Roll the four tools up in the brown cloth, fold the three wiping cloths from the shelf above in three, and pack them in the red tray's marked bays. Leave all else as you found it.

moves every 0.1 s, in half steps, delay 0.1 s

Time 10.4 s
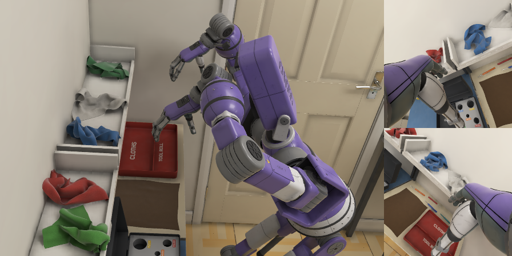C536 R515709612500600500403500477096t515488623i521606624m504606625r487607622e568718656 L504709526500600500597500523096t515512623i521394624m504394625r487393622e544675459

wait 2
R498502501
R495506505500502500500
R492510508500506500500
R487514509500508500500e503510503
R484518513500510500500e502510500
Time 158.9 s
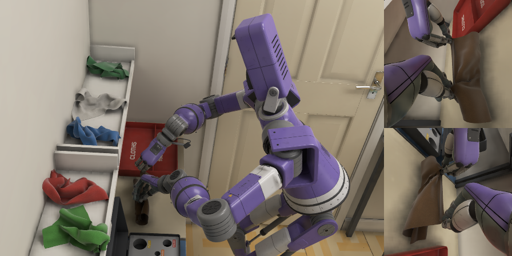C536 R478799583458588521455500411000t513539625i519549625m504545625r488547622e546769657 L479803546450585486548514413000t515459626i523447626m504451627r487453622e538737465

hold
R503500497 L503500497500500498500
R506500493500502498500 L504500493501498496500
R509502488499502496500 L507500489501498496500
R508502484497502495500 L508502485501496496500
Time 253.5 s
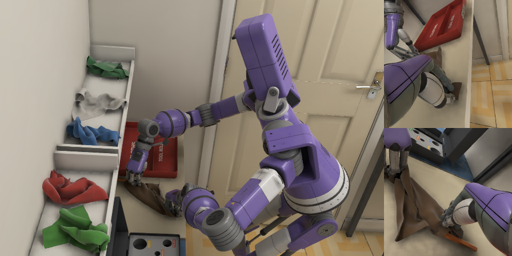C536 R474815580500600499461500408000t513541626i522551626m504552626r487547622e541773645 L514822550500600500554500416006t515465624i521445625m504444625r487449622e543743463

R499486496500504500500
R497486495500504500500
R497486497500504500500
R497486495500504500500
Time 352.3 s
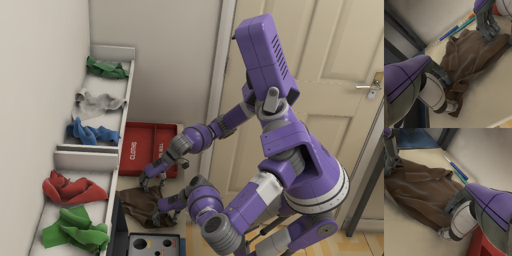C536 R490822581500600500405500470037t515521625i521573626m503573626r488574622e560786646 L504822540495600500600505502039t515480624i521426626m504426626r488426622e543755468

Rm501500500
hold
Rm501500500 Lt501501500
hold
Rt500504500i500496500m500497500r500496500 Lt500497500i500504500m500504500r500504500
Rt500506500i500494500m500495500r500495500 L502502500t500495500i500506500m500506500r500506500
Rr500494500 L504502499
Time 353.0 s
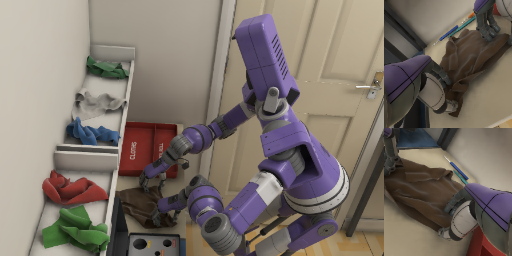C536 R489822581500600500405500470034t515522625i521572626m504571625r488572622e560787646 L504822540495600500600505502037t515480624i521428626m504428626r488428622e543755468

Rt500505500i500494500m500495500r500494500 L504502499t500495500i500506500m500506500r500506500
Rt500505500i500494500m500495500r500494500 L504502499t500496500i500506500m500506500r500506500
Rt500505500i500494500r500494500 L504502501t500496500i500506500m500506500r500506500
Rt500505500i500494500m500495500r500494500 L504502501t500496500i500506500m500506500r500506500
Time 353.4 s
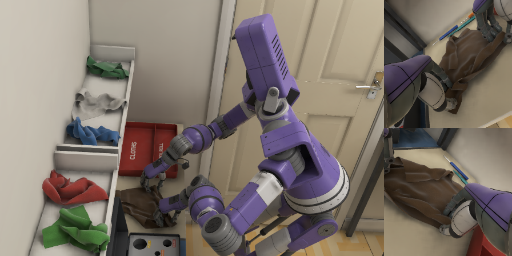C536 R489822581500600500405500470021t515529625i521565626m504565625r488564622e560787646 L505822540495600500600505502024t515474624i521435626m504436626r488435622e544755468

Rt500505500i500494500m500496500r500494500 L504502501t500495500i500506500m500506500r500506500
Rt500505499i500493499m500496500r500494500 L504502499t500495500i500506500m500506500r500506500
R502504500t500505499i500493499m500495500r500494500 L504502499t500495500i500506500m500506500r500506500
Rt500505500i500494500r500494500 L504502499t500495500i500507500m500506500r500506499
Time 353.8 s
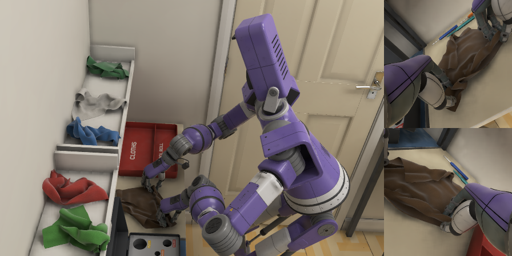C536 R490822581500600500405500470009t515534624i521557625m505560625r488557622e560787646 L506822540495600500600505502012t515470624i521442626m504443626r488443622e544755468

Ri500495500m499496500r500494500 L504502501t500495500i500507500m500506500r500506499
Rt500504500i500495500m499496500r500494500 L504502501t500495500i500507499m500506500r500506500
Rt500506500i500493499m500495500r500495499 L504502501t500494500i500506498m500506499
Rt500507499i499493498m500495500 L504504499t500494500r500504500
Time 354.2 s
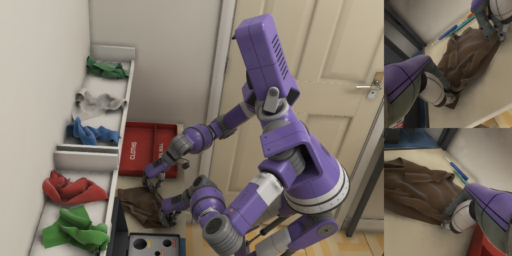C536 R490822581500600500405500470002t515537625i522553626m504555625r487550622e560787646 L507822540495600500600505502000t514465625i521450626m504450626r488450622e544756468

R500504500t500508499m500495500 L504504499t501493500
R500504500t500503498i499498499m500494499r500499500 L506502500t501493498i499504499m501504498
R500502500m500493499 Lt501487495i499510496m501507496
Rt501513496i500494498m501497498 Lt502481492i498514494m501510495
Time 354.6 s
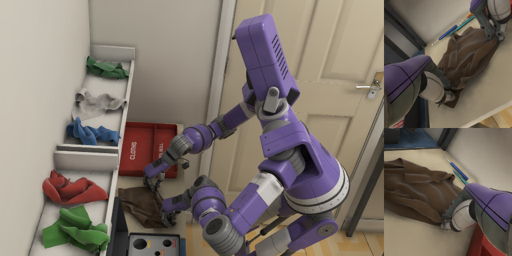C536 R490822580500600500405500470000t514535626i521550625m504551626r487547621e560787646 L508822540495600500600505502000t515463625i521449626m504449627r488453622e544756467

Rt502521494i499491497m501497498 L500504500t502480493
Rt503526492i499489496m501497497 Lt502480493
hold
R500504500
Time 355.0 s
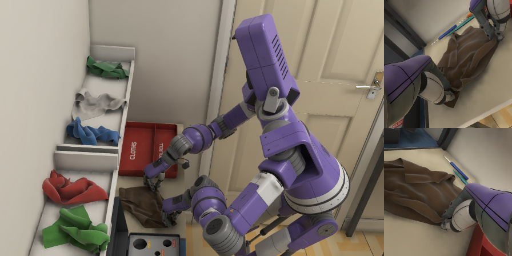C536 R490822581500600500405500470000t515537626i522550625m504552626r487547621e560787646 L508822540495600500600505502000t514461625i519449626m503452626r488453621e545756468

Rm500494497
hold
R500502500
R502498500500502500500 L499498498
R502494500 L499492498
R504486501500504500500 L499486498
R506480501500506500500 L498480500500500498500
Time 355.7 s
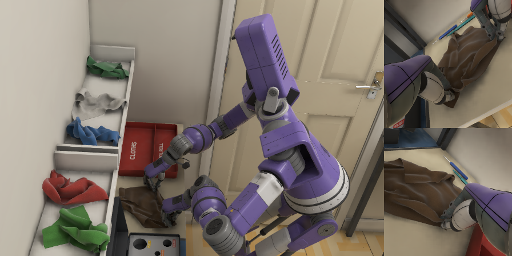C536 R490822581500600500404500471000t515537626i523549625m504551626r487547621e560787646 L508822540495600500600505502000t514461625i519449626m503452626r488453621e545756467

R508476502500506500500 L496476499
R510474502500506500500 L496474499
R509474504500506500500 L497474497499500498500
R508474502500506500500 L499474498
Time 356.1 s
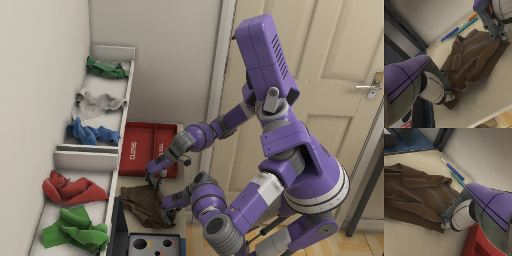C536 R492817581500600500403500475000t515537626i523549625m504551626r487547621e560787646 L507817540496600500600504502000t514461625i519449626m503452626r488453621e544754466

R508474502500506498500 L498474500500500498500
R508474502500506498500 L498474500500500498500
R510474502500508500500 L497474497
R510474502500508500500 L497474497500500498500e493480496
